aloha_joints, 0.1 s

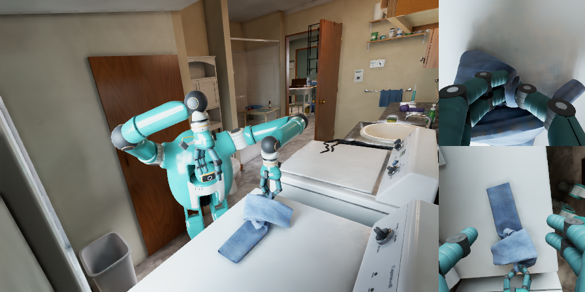R joints 134 45 -75 77 -66 102 45, 480 -35 292, 11 3 -99, -93 -34 -12, 78, tips 0 -48 145, 12 47 147, -12 47 147. L joints 107 82 -80 122 -76 85 93, 402 236 76, 2 0 -100, 87 49 1, 0, tips 0 3 145, 12 -11 146, -12 -10 146. Torso joints 453. Base. Camera 1078 -143 598, -91 23 -34, 28 95 -11
[1.864, 1.436, -1.388, 2.137, -1.324, 1.478, 1.616, 0.00, 0.000, 0.003, 0.145, 0.012, -0.011, 0.146, -0.012, -0.010, 0.146, 2.334, 0.785, -1.311, 1.340, -1.147, 1.789, 0.792, 0.62, 0.000, -0.048, 0.145, 0.012, 0.047, 0.147, -0.012, 0.047, 0.147, 0.453, 0.000, 0.000, 0.000]

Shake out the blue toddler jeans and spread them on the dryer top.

[1.673, 1.358, -1.303, 2.070, -1.369, 1.507, 1.593, 0.00, 0.000, -0.022, 0.129, 0.012, 0.008, 0.137, -0.012, 0.008, 0.137, 2.200, 0.725, -1.290, 1.266, -1.189, 1.792, 0.740, 0.62, 0.000, -0.048, 0.145, 0.012, 0.047, 0.147, -0.012, 0.047, 0.147, 0.476, 0.000, 0.000, 0.000]
